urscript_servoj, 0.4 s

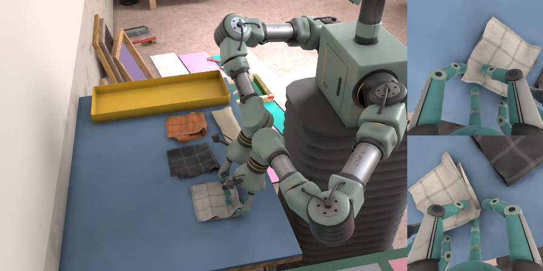R joints 107 -10 -125 104 -124 69 70, 448 91 29, 37 0 -93, -79 -53 -32, 31, tips 0 -24 147, 20 12 146, -20 12 146. L joints 71 49 -85 133 -163 109 19, 445 207 29, 37 1 -93, 82 -47 33, 30, tips 0 23 146, 20 -12 147, -20 -12 147. Torso joints 311. Base. Camera 609 1028 961, -8 -78 -62, -99 14 -5
servoj([1.8724, -0.1779, -2.1789, 1.8214, -2.1632, 1.2000, 1.2152]) # right
rq_move(199) # right
set_thumb([0.000, -0.024, 0.147]) # right
set_index([0.020, 0.012, 0.146]) # right
set_middle([-0.020, 0.012, 0.146]) # right
servoj([1.2309, 0.8597, -1.4771, 2.3131, -2.8393, 1.8948, 0.3400]) # left
rq_move(201) # left
set_thumb([0.000, 0.023, 0.146]) # left
set_index([0.020, -0.012, 0.147]) # left
set_middle([-0.020, -0.012, 0.147]) # left
set_torso([0.311])
set_base([0.000, 0.000, 0.0000])

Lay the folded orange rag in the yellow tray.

servoj([1.9065, -0.1645, -2.1574, 1.8712, -2.1553, 1.2174, 1.2292]) # right
rq_move(198) # right
set_thumb([0.000, -0.024, 0.146]) # right
set_index([0.021, 0.012, 0.146]) # right
set_middle([-0.021, 0.012, 0.146]) # right
servoj([1.2562, 0.8874, -1.4689, 2.3703, -2.8219, 1.9259, 0.3418]) # left
rq_move(202) # left
set_middle([-0.019, -0.012, 0.147]) # left
set_base([0.000, 0.000, -0.0003])
